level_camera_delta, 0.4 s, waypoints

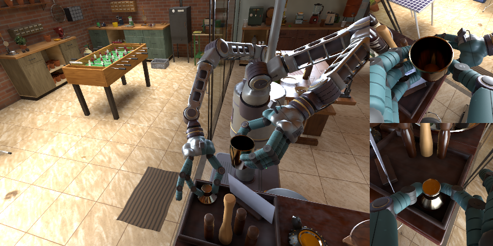R 52 747 547, 15 57 -80, -98 -1 -19, 38, tips 0 -35 231, 37 124 232, 0 31 234, -37 124 232. L 193 545 564, -80 56 -23, -28 0 96, 77, tips 0 53 231, 37 -49 235, 0 -52 235, -37 -41 233. Camera 805, -3 58 81, 100 6 0

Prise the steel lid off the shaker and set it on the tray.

R500500500500500500505t500497500i500500500m500502500r500500500 L500500500500500500485t500469492i500518496m500524495r500509498
